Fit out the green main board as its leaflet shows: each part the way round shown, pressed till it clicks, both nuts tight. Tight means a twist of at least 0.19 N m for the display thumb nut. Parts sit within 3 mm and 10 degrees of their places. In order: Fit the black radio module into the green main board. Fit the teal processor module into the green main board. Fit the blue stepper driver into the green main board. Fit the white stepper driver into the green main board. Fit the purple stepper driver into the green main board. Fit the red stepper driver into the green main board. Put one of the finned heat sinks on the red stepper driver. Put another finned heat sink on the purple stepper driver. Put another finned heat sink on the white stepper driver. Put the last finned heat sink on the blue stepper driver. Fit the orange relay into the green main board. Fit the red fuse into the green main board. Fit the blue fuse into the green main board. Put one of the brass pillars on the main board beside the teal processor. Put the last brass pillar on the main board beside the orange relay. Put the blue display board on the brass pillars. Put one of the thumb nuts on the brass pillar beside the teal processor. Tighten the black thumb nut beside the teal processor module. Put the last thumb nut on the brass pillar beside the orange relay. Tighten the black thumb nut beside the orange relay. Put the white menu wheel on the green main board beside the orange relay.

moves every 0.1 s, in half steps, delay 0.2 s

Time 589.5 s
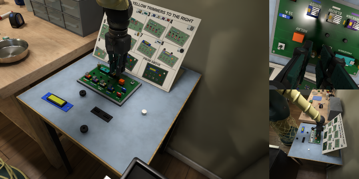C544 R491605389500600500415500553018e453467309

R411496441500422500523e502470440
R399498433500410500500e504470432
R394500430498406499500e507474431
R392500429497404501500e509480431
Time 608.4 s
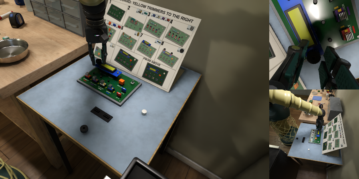C544 R470604403501600500408501460031e470485301

R502500501499392502500e530542478
R500500500500392500500
R498500499500392500500e522536482
R497498501500392500500
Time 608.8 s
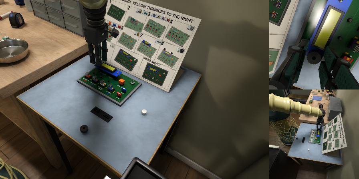C544 R470604403500600500466500406031e477494296

R500500500500392500500e522538484
R500500500500394500500
R498502499499396502500
R499500502499396502500e514530490
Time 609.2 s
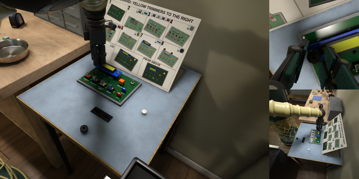C544 R470604403501600501536500407031e481501292

R499500502500396500500
R500500500500408500500e511526491
R498498499500432500500
R500500500500460500500
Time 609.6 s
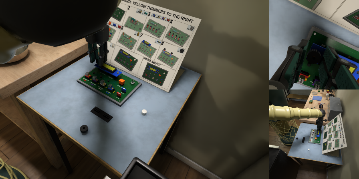C544 R470604403500600500591500459031e484507290

hold
R498500499500498500482
hold
hold
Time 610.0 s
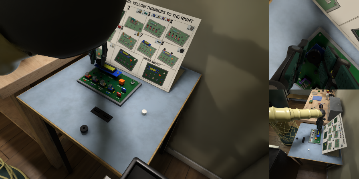C544 R470604403500600501600500492031e485510290

hold
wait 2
R500500500500518500500
R500500500500540500500e498494499
R500500500500568500500
